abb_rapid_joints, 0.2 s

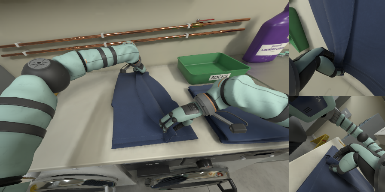R joints 87 56 -54 113 146 -63 -33, 423 8 29, -13 39 -91, -36 84 41, 20, tips 13 23 104, 18 55 105, 4 55 105. L joints 118 52 -98 63 104 -59 -40, 782 229 31, 58 57 -59, -28 81 51, 18, tips 13 -24 105, 18 -54 106, 3 -54 105. Torso joints 105. Base. Head 15 24. Camera 254 24 330, 70 24 -67, 24 -97 -8
T_ROB_R: MoveAbsJ [86.6,56.2,-53.7,112.7,145.8,-63.2,-33.3], vmax, fine, tool0;
T_ROB_R: g_MoveTo 19.6;
T_ROB_R: Set_thumb [13.4,22.7,104.5];
T_ROB_R: Set_index [18.2,55.0,105.1];
T_ROB_R: Set_middle [3.9,54.9,104.9];
T_ROB_L: MoveAbsJ [118.4,51.8,-98.0,62.6,104.1,-58.6,-39.9], vmax, fine, tool0;
T_ROB_L: g_MoveTo 17.6;
T_ROB_L: Set_thumb [12.7,-23.7,105.0];
T_ROB_L: Set_index [17.5,-54.0,105.6];
T_ROB_L: Set_middle [3.4,-53.9,105.4];
Set_torso [104.8];
Set_base [0.0,0.0,0.0];
Set_head [14.9,24.0];

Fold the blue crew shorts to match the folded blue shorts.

T_ROB_R: MoveAbsJ [86.6,56.4,-53.6,112.7,146.1,-63.4,-33.3], vmax, fine, tool0;
T_ROB_R: g_MoveTo 24.9;
T_ROB_R: Set_thumb [12.4,20.7,104.5];
T_ROB_R: Set_index [18.2,57.0,105.1];
T_ROB_R: Set_middle [3.7,58.7,104.7];
T_ROB_L: MoveAbsJ [118.5,51.6,-97.9,62.3,104.2,-58.7,-39.9], vmax, fine, tool0;
T_ROB_L: g_MoveTo 21.1;
T_ROB_L: Set_thumb [12.7,-23.7,104.0];
T_ROB_L: Set_index [17.5,-54.9,105.6];
T_ROB_L: Set_middle [3.4,-54.9,105.4];
Set_base [0.0,0.1,0.0];
Set_head [14.9,24.1];
